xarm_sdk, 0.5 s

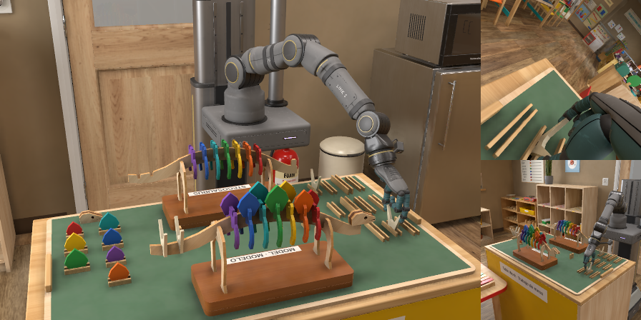R 668 168 58, 0 0 -100, 100 0 0, 32, tips 13 9 104, 13 70 105, 5 37 62. Base. Camera 1583 -530 653, -87 30 -39, 32 95 0
arm.set_servo_cartesian([668.5, 167.9, 57.9, -179.8, 0.0, 90.2])
arm.set_gripper_position(334)
arm.move_thumb(12.7, 8.9, 104.4)
arm.move_index(12.7, 69.9, 105.2)
arm.move_middle(5.4, 36.5, 61.7)
base.move(0.0, 0.0, 0.0)

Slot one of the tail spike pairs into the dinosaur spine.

arm.set_servo_cartesian([667.7, 165.8, 72.6, -179.9, 0.0, 90.2])
arm.set_gripper_position(167)
arm.move_thumb(12.7, 15.5, 104.4)
arm.move_index(12.7, 64.8, 105.1)
arm.move_middle(5.4, 36.6, 56.5)
base.move(0.0, 0.1, 0.0)
